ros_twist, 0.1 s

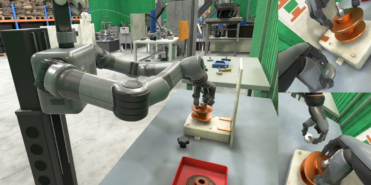R 624 30 137, 1 1 -100, 72 70 1, 60, tips 17 8 123, 27 85 125, 6 84 125, -13 41 62. L 656 162 66, -1 -1 -100, -75 66 0, 38, tips 16 -17 124, 26 -72 125, 6 -71 124, -13 -42 57. Base. Camera 416 -822 501, -8 94 -34, 100 7 -4

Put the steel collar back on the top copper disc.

right_twist: {linear: {x: -0.008, y: -0.011, z: 0.139}, angular: {x: 0.00, y: 0.00, z: 0.04}}
right_gripper: {position: 0.066}
right_thumb: {thumb_x: 0.000, thumb_y: 0.000, thumb_z: 0.000}
right_index: {index_x: 0.000, index_y: 0.000, index_z: 0.000}
right_middle: {middle_x: 0.000, middle_y: 0.000, middle_z: 0.000}
right_ring: {ring_x: 0.000, ring_y: 0.000, ring_z: 0.000}
left_twist: {linear: {x: -0.006, y: -0.028, z: 0.086}, angular: {x: 0.00, y: 0.00, z: 0.00}}
left_gripper: {position: 0.024}
left_thumb: {thumb_x: 0.000, thumb_y: 0.000, thumb_z: 0.000}
left_index: {index_x: 0.000, index_y: 0.000, index_z: 0.000}
left_middle: {middle_x: 0.000, middle_y: 0.000, middle_z: 0.000}
left_ring: {ring_x: 0.000, ring_y: 0.000, ring_z: 0.000}
cmd_vel: {linear: {x: 0.000, y: 0.000}, angular: {z: 0.00}}
